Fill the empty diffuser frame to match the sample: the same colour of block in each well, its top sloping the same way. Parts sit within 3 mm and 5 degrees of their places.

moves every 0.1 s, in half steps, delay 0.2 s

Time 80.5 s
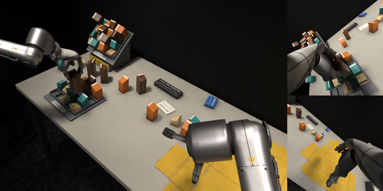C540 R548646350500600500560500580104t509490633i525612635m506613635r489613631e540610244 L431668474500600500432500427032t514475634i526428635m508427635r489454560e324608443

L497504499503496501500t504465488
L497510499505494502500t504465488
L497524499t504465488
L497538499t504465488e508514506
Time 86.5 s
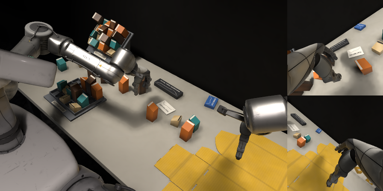C540 R583646370500600500560500580104t509490633i525612635m506613635r489613631e575610264 L507682470500600500442500418052t513483634i526416636m507415635r489457571e404622470

hold
hold
hold
L505490496
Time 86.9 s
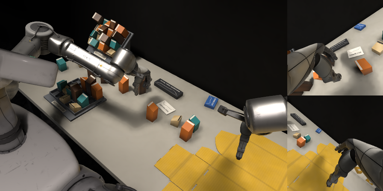C540 R582646370500600500560500580104t509490633i525612635m506613635r489613631e575610264 L506682470500600500442500418052t513483634i526416636m507415635r489457571e404622470

L515480488
L540482474500496500500
L565492461500494500500
L588506448500494500500e605510480
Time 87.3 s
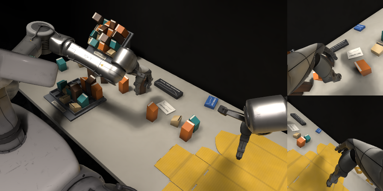C540 R582646370500600500560500580104t509490633i525612635m506613635r489613631e575610264 L509680468500600500442500418052t513483634i526416636m507415635r489457571e409622470

L601518442502494499500e622516468
L606528438502492499500e620524456
Re504504505 L601536437502492499500e618532451
L587542445501494497500e601534448
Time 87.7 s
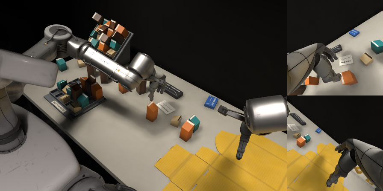C540 R583646370500600500560500580104t509490633i525612635m506613635r489613631e575610264 L529682457499600499446499416052t513483634i526416636m507415635r489457571e433625463

L571548454501496497500
L546538474
L519532487501498497500
L503516497
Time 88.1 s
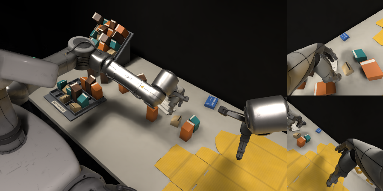C540 R583646370500600500560500580104t509490633i525612635m506613635r489613631e575610264 L547691446499600500450499413052t513483634i526416636m507415635r489457571e449631453

hold
L497500499
hold
L497502499t500498500i500502500m500502500
